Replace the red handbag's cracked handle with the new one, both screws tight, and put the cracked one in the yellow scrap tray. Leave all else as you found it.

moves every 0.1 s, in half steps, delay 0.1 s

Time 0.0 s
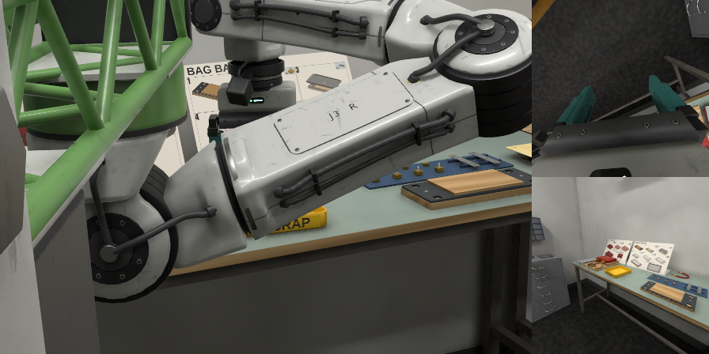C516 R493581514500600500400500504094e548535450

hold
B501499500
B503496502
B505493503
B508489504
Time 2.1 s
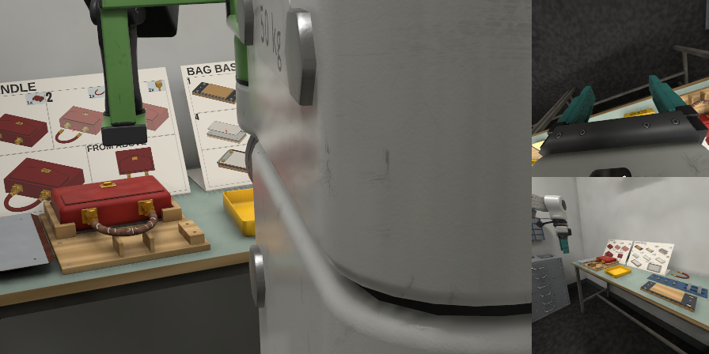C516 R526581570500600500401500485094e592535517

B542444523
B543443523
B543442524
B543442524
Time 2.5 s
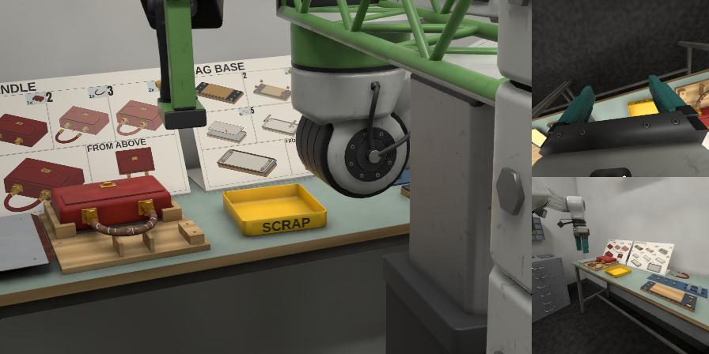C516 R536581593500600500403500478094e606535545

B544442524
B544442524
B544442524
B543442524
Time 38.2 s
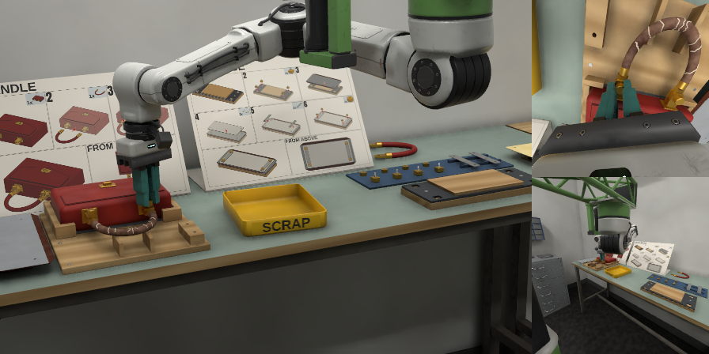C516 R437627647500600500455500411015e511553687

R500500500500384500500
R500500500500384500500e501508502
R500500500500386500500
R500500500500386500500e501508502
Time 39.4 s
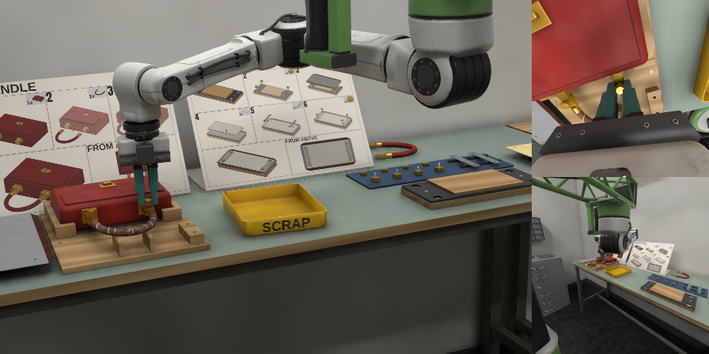C516 R436627647500600500591500541015e512558688

R500500500500386500500
R500500500500384500500e497504499
R500500500500384500500
R500500500500386500500e500504500
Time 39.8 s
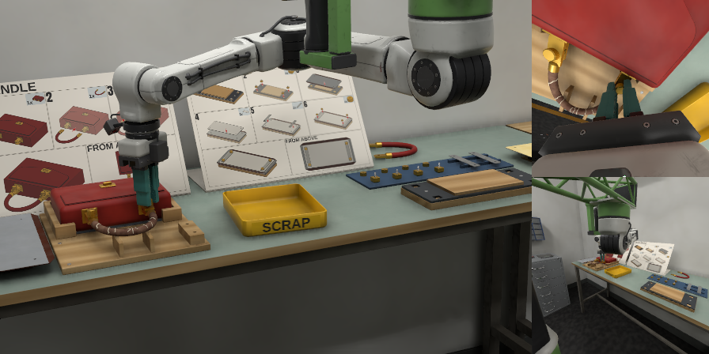C516 R436627647500600500519500598015e512559688

R500500500500386500500
R500500500500394500500e500502500
R500494500500432500500
R500486500
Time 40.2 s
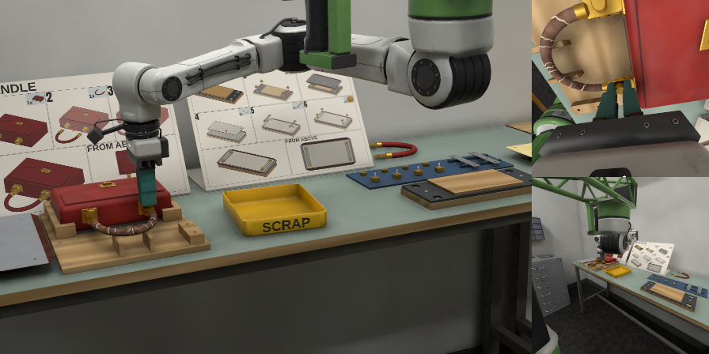C516 R436627647500600500453500588015e512560688

R500476500500496500500
R502472499
R502474499
R500480500
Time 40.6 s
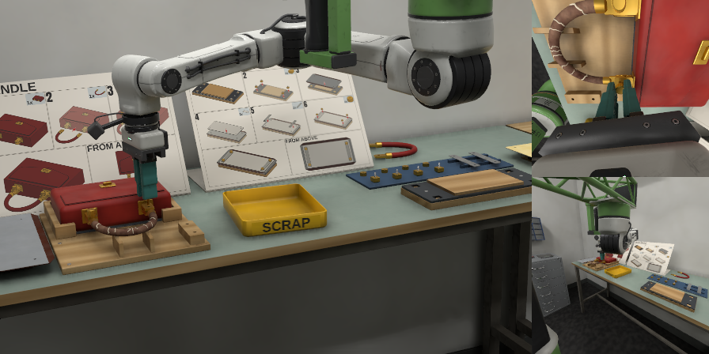C516 R437623647500600500449500586015e512557688

R500490500
hold
hold
R503498497500510500500
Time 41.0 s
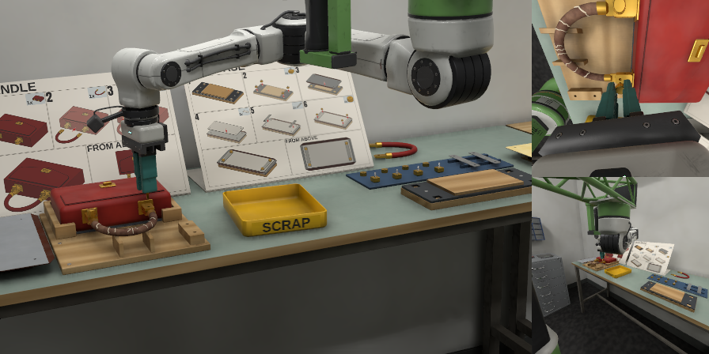C516 R437621647500600500449500586015e512557688

R509498495500524500500e506494504
R516498492500546500500e508486505
R524500489500568500500e512488508
R532500483500586500500e515490511
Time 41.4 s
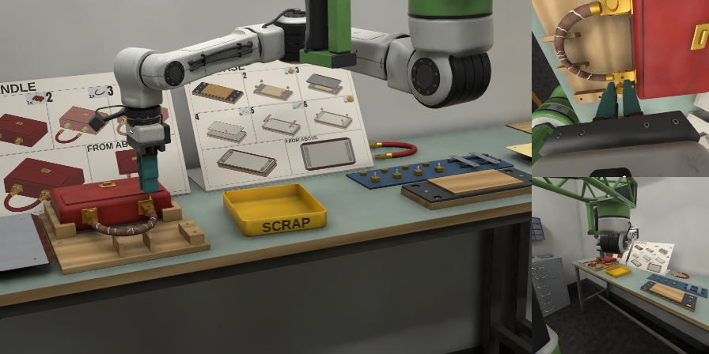C516 R439621646500600500472500596015e514555689

R538498481500600500500e515488511
R540500480500606500500e518486512
R538500481500608500500e514484509
R537500479500608500500e514482508
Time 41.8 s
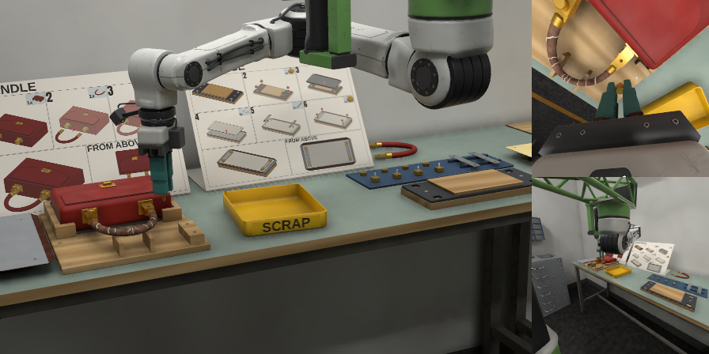C516 R448621642500600500553500585015e517552692

R537504479499604498500e514486508
R534514483499592498500e508494505
R527520485500574500500
R516524492500546500500
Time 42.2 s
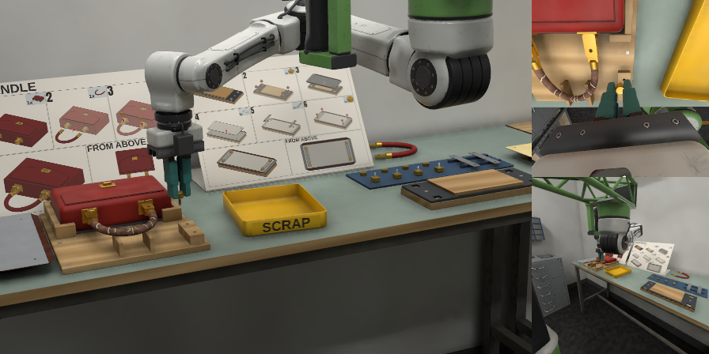C516 R454623638500600500592500538015e519550693

R507522495500522500500
R502514499
hold
hold
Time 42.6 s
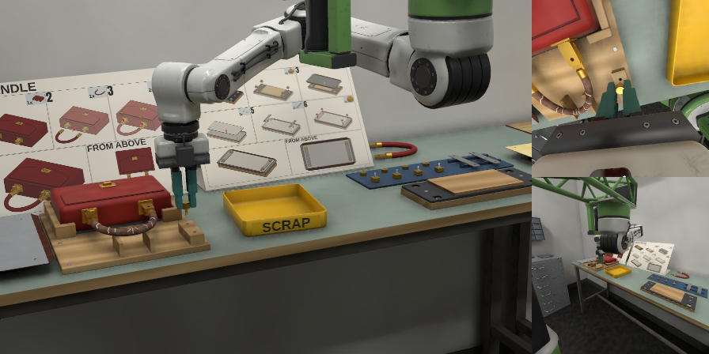C516 R456627637500600500597500524015e519552693

hold
R500504500
R500512500
R500518500
R500518500
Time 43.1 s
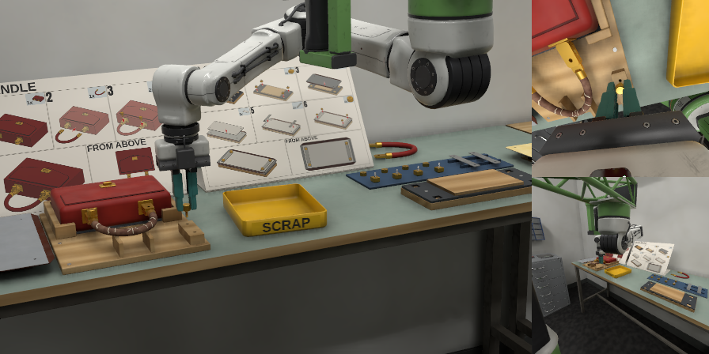C516 R456629637500600500597500524015e519554693

R500518500
R502518499
R499516498
R499514498
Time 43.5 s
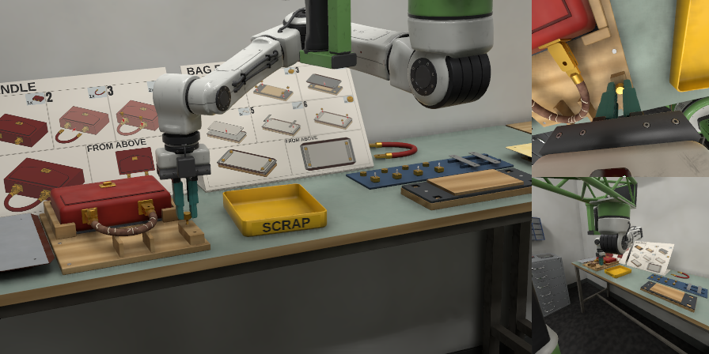C516 R456633637500600500597500524015e518556693

R500508500
hold
hold
hold
